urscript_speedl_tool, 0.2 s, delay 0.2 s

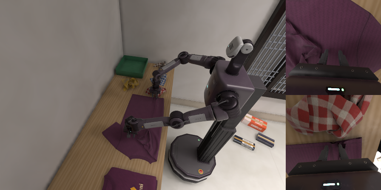R 150 1111 1095, 0 100 -1, 98 0 -21, 33. L -72 1113 633, 1 100 0, -98 1 21, 33. Base. Camera 1145, 2 70 71, 100 -2 0

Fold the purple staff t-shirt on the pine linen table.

speedl(in_tool([-0.001, -0.053, -0.125, 0.00, 0.00, 0.00]), a=5) # right
rq_move(179) # right
speedl(in_tool([0.003, -0.021, -0.124, 0.00, 0.00, 0.00]), a=5) # left
rq_move(178) # left
set_base([0.000, 0.000, 0.00])
